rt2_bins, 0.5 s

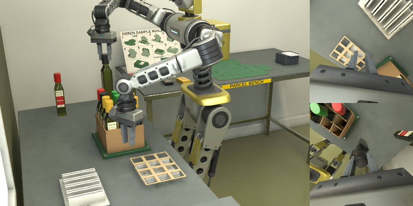R 398 -161 1093, -1 0 -100, 80 -59 0, 33. L 437 391 922, 0 0 -100, 52 -85 0, 22. Base. Camera 714 1587 1522, -28 -89 -35, -95 31 -3

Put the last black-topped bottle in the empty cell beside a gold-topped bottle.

0 105 206 167 130 128 119 203 128 128 128 128 128 128 204 128 128 128
